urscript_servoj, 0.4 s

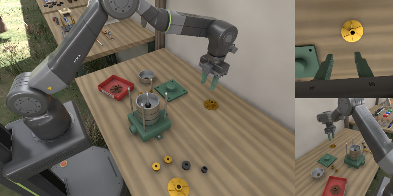R joints 13 60 45 0 76 -13, 712 -212 128, -1 0 -100, 2 -100 0, 42. Torso joints 433. Camera 206 -574 604, 34 63 -70, 86 -51 -4
servoj([0.2197, 1.0420, 0.7851, 0.0014, 1.3196, -0.2352])
rq_move(157)
set_torso([0.433])

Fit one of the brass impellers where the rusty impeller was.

servoj([0.2522, 1.1885, 0.6384, -0.0003, 1.3140, -0.2663])
